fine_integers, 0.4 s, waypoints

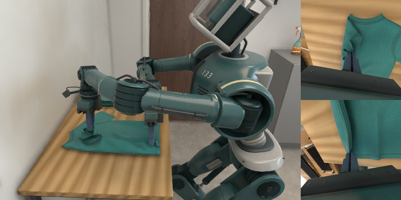R 304 74 806, -2 37 -93, -1 -93 -37, 3. L 541 48 848, 2 16 -99, -18 -97 -16, 2. Base. Camera 284 824 1373, 3 -89 -46, -100 -4 1
30427,7396,80552,-27576,41,297,278,54135,4834,84759,-29671,2681,-97,233,0,0,0

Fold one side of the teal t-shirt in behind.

30486,5775,79646,-25933,94,173,584,54122,671,82151,-28346,5440,-651,0,0,5,0
